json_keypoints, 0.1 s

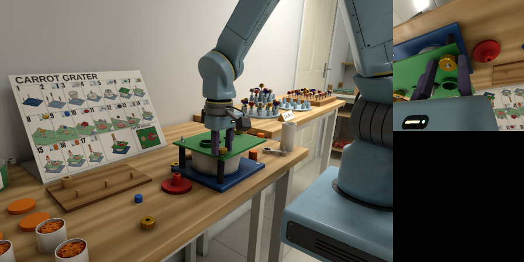R 360 205 107, 0 1 -100, 11 99 1, 37. Camera -3 691 328, 64 -72 -28, -75 -67 2
{"arm": {"points": [360.2, 204.1, 227.4, 357.2, 176.6, 107.2, 363.4, 233.3, 107.6]}}

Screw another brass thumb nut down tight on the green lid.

{"arm": {"points": [352.4, 202.9, 227.4, 362.7, 176.6, 107.3, 341.7, 229.6, 107.5]}}
